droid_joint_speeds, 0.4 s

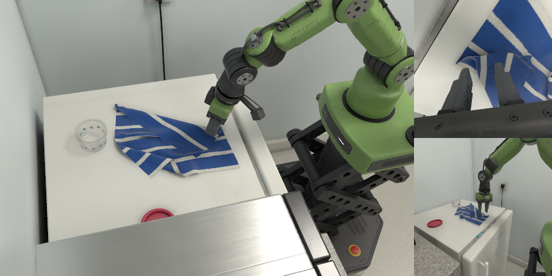R joints -8 38 -8 99 3 35 40, 481 -6 50, 14 -12 -98, 63 78 0, 36. Torso joints 176. Camera 744 668 882, -22 -59 -78, -96 26 7

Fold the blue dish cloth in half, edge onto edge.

[0.06, 0.11, 0.02, 0.04, -0.05, -0.10, 0.03, 0.56, 0.000]
